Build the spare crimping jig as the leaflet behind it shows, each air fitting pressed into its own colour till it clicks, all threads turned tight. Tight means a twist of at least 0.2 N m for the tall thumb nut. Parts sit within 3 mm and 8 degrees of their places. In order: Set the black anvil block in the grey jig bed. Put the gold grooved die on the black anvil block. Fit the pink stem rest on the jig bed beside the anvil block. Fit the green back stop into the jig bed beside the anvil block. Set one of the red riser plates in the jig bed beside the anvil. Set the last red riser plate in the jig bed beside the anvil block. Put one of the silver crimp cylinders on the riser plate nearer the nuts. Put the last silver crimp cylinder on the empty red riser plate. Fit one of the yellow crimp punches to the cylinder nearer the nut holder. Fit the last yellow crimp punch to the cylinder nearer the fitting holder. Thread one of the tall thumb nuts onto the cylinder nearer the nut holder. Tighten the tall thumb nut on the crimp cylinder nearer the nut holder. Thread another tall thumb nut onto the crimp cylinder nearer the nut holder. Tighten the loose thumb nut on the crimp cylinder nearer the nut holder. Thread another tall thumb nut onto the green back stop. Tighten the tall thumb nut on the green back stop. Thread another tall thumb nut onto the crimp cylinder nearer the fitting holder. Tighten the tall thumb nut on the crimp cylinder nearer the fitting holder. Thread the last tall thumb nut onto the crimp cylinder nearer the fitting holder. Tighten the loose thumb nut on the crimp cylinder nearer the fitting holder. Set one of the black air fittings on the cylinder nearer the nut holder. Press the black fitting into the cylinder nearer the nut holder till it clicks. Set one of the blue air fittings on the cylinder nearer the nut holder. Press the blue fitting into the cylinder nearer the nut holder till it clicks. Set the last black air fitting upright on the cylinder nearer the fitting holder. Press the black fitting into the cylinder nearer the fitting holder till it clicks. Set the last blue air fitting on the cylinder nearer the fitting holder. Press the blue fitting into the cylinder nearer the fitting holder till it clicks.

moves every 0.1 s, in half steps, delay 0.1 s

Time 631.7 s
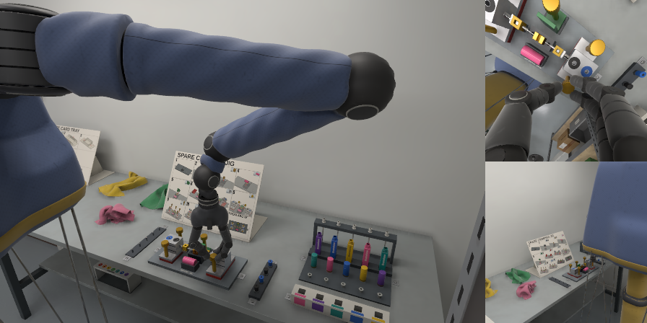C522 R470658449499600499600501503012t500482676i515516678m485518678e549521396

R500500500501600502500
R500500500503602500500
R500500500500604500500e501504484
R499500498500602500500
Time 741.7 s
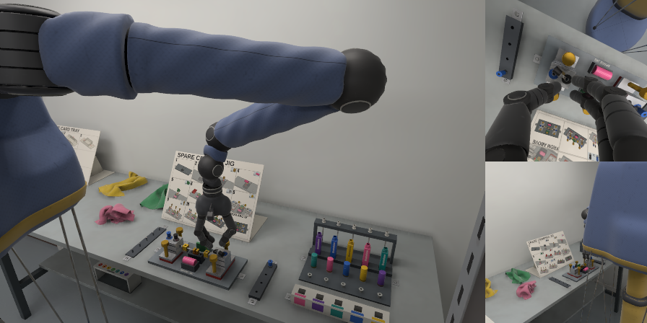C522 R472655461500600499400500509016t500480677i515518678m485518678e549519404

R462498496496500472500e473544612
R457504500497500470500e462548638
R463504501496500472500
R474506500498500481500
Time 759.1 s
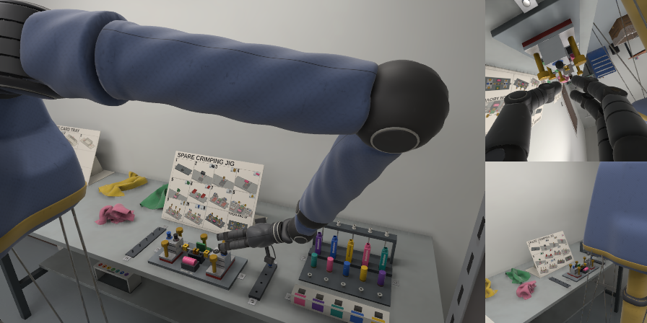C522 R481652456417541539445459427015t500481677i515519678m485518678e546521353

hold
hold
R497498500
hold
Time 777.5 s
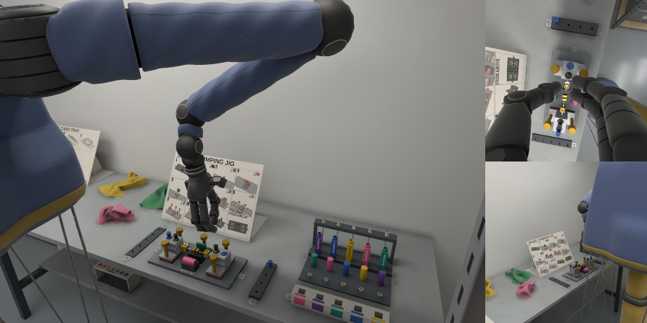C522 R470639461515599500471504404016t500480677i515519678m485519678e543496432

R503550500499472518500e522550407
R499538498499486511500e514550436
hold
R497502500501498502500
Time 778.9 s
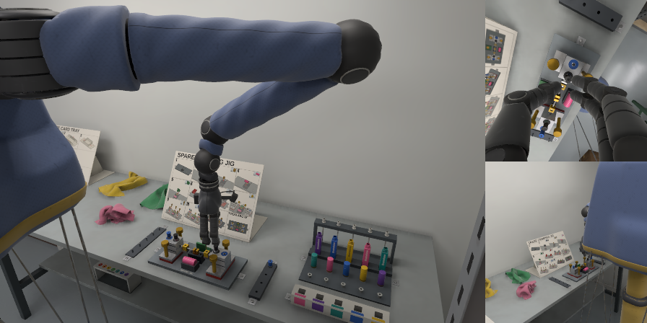C522 R470651461500600500491500400016t500480677i515519678m485519678e548507413

R494510492509530498500e506552440
R493504488512542496500e506544442
R490500487514548495500
R487500487514548495500
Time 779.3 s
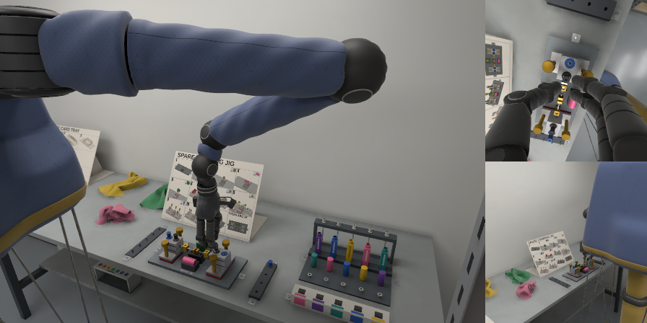C522 R469653460502600505471505405016t500480677i515519678m485519678e549516405

R487500490512548493500
R487500490512548493500
R487500490511548491500
R489502489510546493500e490512543
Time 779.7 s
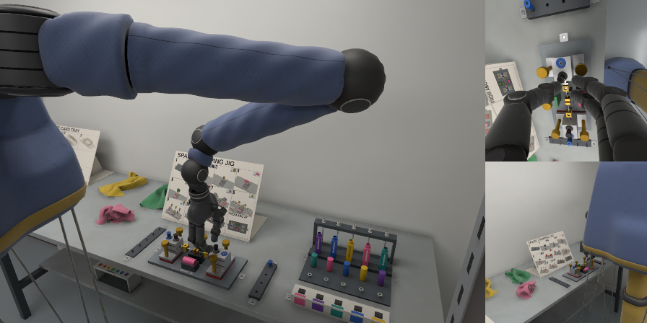C522 R468653458509599512440515422016t500480677i515519678m485519678e548520405

R488500491507540492500e492512552
R491500495505530494500e491510545
R492504496502516496500
R496506498
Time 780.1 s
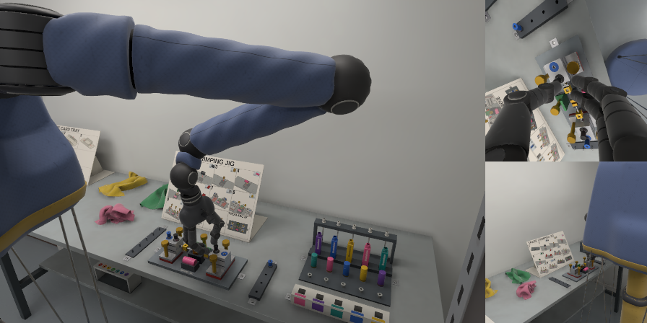C522 R467654456518597514421523443016t500480677i515519678m485519678e546523416

R498510497
R498514497
R496516498
R496522501
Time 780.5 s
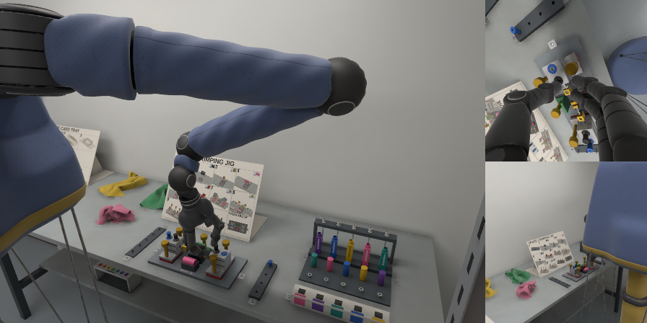C522 R467655456519597514420524445016t500480676i515519678m485519678e545525418

Rt500500501
hold
R497510500
R497502500t500500502
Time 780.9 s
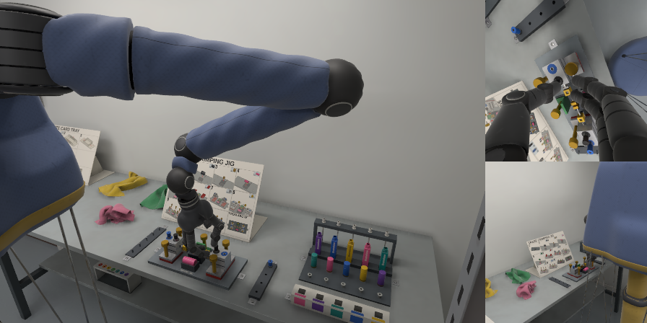C522 R467656456521597515421526445017t500480675i515519678m485519678e545526420

R497490500495492506500t500500502
R498482501495482506500
R502482503493470508500
R504486505492460509500
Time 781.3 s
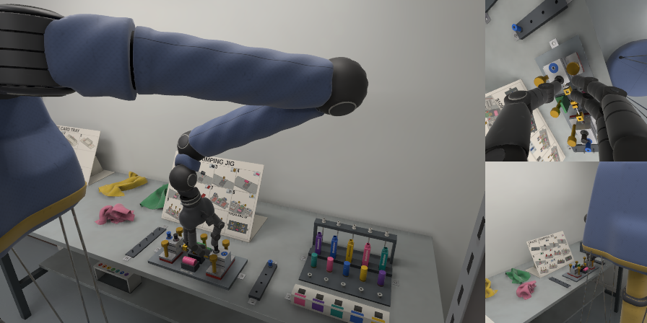C522 R467655456518597514423522440016t500480677i515519678m485519678e546524416

R506490508490454510500t500500499e515476421
R506492511490450510500e509474440
R506494511489450509500
R506496511488450507500
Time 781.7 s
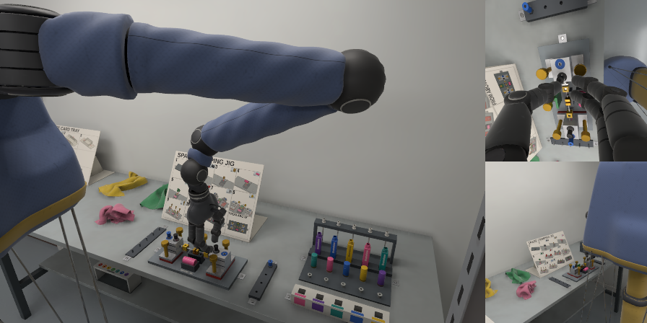C522 R468653458507599511445513418016t500480677i515519678m485519678e549519404

R506494511486452505500
R505496509488452504500
R503498508490460503500
R502502506491470502500e499492516
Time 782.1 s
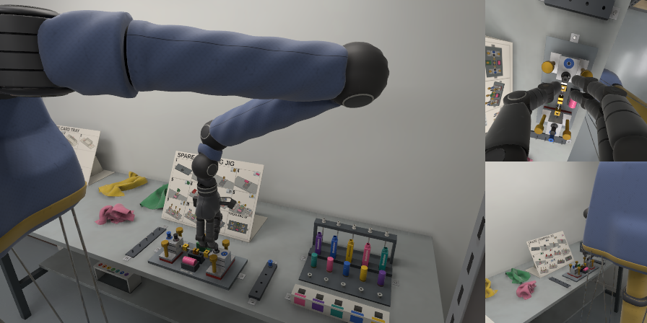C522 R470653460500600503477503403016t500480676i515519678m485519678e549517404

R501510504496482501500
R498520501
R498524497
R496522498
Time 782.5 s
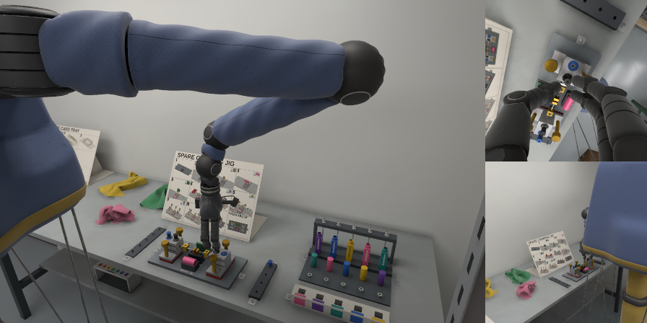C522 R470655461499600499492499400016t500480676i515519678m485519678e549517407

R496512498
hold
hold
hold
R497498500t500505500i500494499m500496500
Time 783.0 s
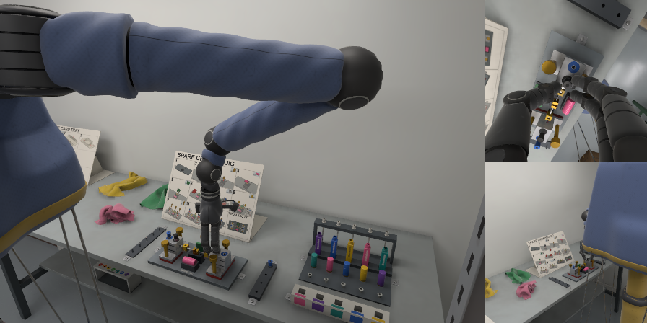C522 R470658461499600500492499400016t500480676i515519678m485519678e548519407

hold
Ri500494500m500496500
Rt500505500i500500499m500496500
Rt500499500i500501499m500496500
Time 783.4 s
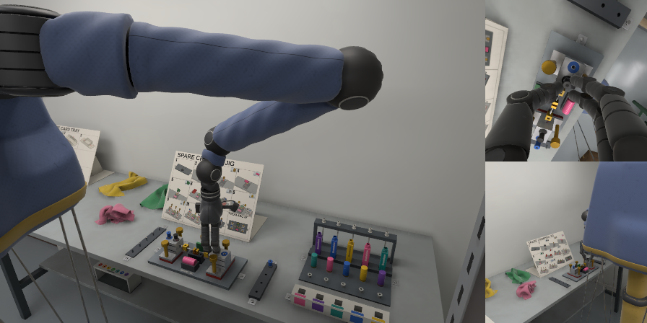C522 R470658461499600500491499400009t500484677i515516679m485515678e548519407

Rt500499500m500496500
Rm500495500
Rm500495500
Rt500501500m500501500
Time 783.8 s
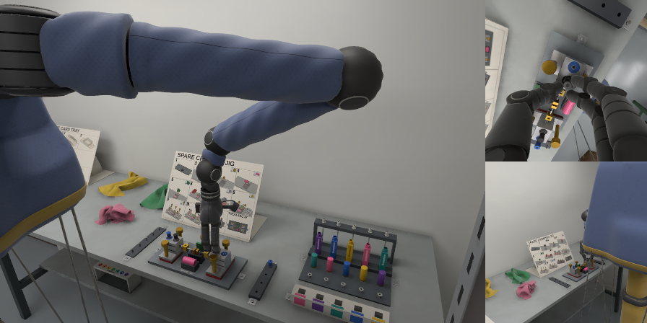C522 R470658461499600500491499400008t500484677i515518678m485510678e548519407

Rt500514494i500490496m500492496
Rt500526487i500480492m500483491
Rt500529484i500477490m500479489
R498496497t500528484i500475489m500484491
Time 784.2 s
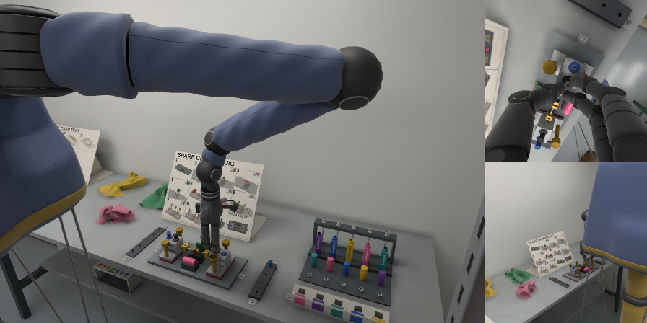C522 R470659461499600500491500400000t500489675i515517677m485501674e548519407

R498492497t500529482i500472487m500486491
R496490495m500486492
R496490495t500530482i500471486m500485492
Rm500486492
hold
